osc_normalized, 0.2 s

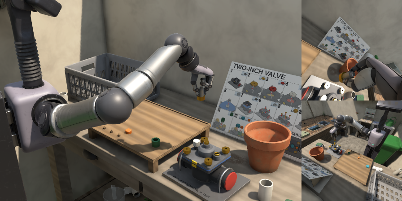R 513 -303 294, 0 0 -100, 99 -17 0, 5, tips 14 26 104, 14 51 105, 6 38 52, -8 36 47. Base. Camera -179 -1133 768, 47 78 -42, 85 -53 -4

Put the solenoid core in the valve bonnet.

[-0.058, -0.268, -0.033, 0.000, 0.000, 0.000, 1.00, 0.000, 0.000, 0.000, 0.000, 0.000, 0.000, 0.000, 0.000, 0.000, 0.000, 0.000, 0.000, 0.000, 0.000, 0.000]
